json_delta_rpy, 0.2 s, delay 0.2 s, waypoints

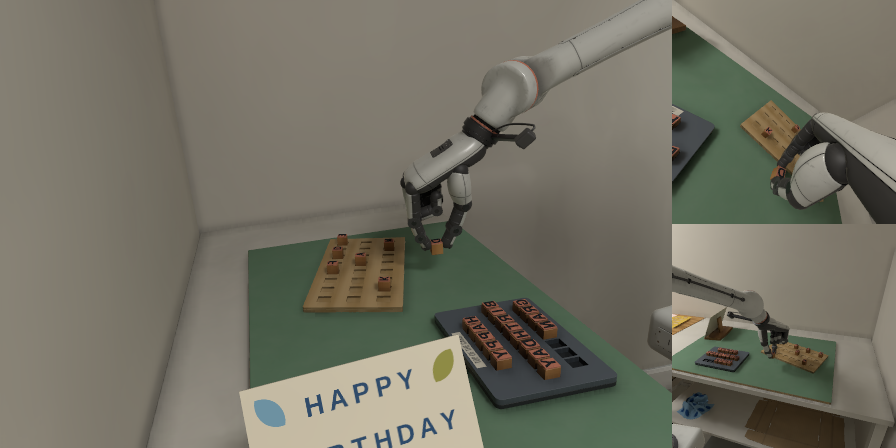R 500 -288 90, -3 -8 -100, 94 -33 0, 5, tips 21 47 176, 23 83 178, 9 63 89, -14 60 80, -31 59 72. Base. Camera 890 456 431, -25 -91 -34, -95 30 -9

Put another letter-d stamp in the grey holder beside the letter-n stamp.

{"arm": {"position": {"x": -5.9, "y": 53.7, "z": -0.4}, "rotation": {"roll": 1.4, "pitch": -0.4, "yaw": -1.2}, "grip": 0.00, "thumb": {"thumb_x": 1.2, "thumb_y": 18.1, "thumb_z": -5.2}, "index": {"index_x": 2.5, "index_y": -17.6, "index_z": -6.3}, "middle": {"middle_x": 0.0, "middle_y": 0.1, "middle_z": -0.5}, "ring": {"ring_x": -0.1, "ring_y": 0.6, "ring_z": -0.6}, "little": {"little_x": 0.6, "little_y": 0.0, "little_z": -0.1}}, "base": {"forward": 0.0, "left": -0.1, "turn_left": 0.0}}
